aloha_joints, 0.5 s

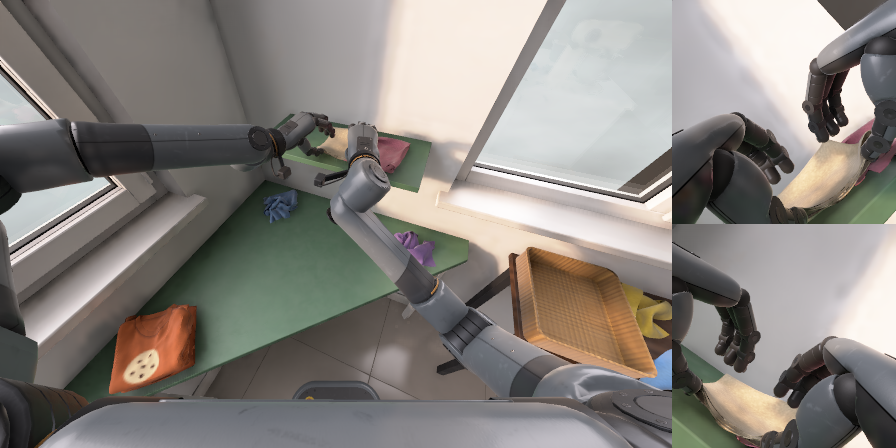R joints 26 11 -35 106 -38 -61 59, 655 -46 1194, 73 1 -68, 68 -10 72, 35, tips 17 21 124, 26 72 125, 6 72 125, -15 73 121. L joints 88 65 -92 104 139 14 -38, 690 33 1192, 51 -52 -68, -49 47 -73, 35, tips 17 -21 123, 26 -72 125, 6 -72 125, -15 -72 121. Torso joints 771. Base. Head 0 50. Camera 127 0 1521, 64 0 -77, 0 -100 0
[1.532, 1.140, -1.600, 1.815, 2.419, 0.248, -0.668, 0.36, 0.017, -0.021, 0.123, 0.026, -0.072, 0.125, 0.006, -0.072, 0.125, -0.015, -0.072, 0.121, 0.453, 0.200, -0.606, 1.848, -0.657, -1.073, 1.029, 0.36, 0.017, 0.021, 0.124, 0.026, 0.072, 0.125, 0.006, 0.072, 0.125, -0.015, 0.073, 0.121, 0.771, 0.000, 0.000, 0.000, 0.001, 0.881]

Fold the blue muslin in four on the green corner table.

[1.564, 1.246, -1.634, 1.951, 2.464, 0.279, -0.701, 0.36, 0.017, -0.021, 0.123, 0.026, -0.073, 0.124, 0.006, -0.072, 0.125, -0.014, -0.072, 0.121, 0.447, 0.238, -0.687, 1.936, -0.670, -1.172, 1.061, 0.36, 0.017, 0.022, 0.123, 0.026, 0.073, 0.125, 0.006, 0.072, 0.125, -0.015, 0.073, 0.121, 0.772, 0.000, 0.000, 0.000, 0.001, 0.881]
